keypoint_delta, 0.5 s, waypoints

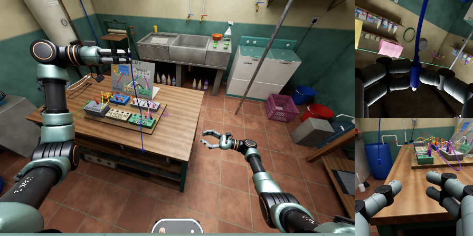R 157 631 415, -95 4 31, 31 0 95, 32, tips 0 -25 146, 12 24 147, -12 24 147. L -154 187 449, 98 8 17, -19 35 92, 8, tips 0 14 129, 12 -10 130, -12 -11 130. Base. Head 0 48. Camera 747, 0 74 67, 100 0 0

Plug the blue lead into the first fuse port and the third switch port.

R500500500499500496502500504t500499500i500500500m500500500 L628473510502498493499503507t500488493i500510494m500509495 B500500500
